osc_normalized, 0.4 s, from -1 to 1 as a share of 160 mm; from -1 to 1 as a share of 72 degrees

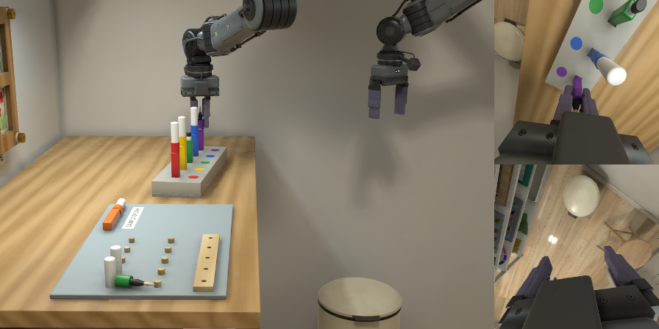R 80 -250 139, 0 0 -100, -17 -99 0, 94. L 451 67 108, 0 0 -100, 62 78 0, 19. Base. Camera -761 1309 437, 63 -74 -25, -76 -65 0

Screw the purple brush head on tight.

[0.000, 0.000, 0.000, 0.000, 0.000, 0.000, -1.00, 0.003, 0.005, 0.000, 0.000, 0.002, -0.459, 0.73, 0.000, 0.000, 0.000]
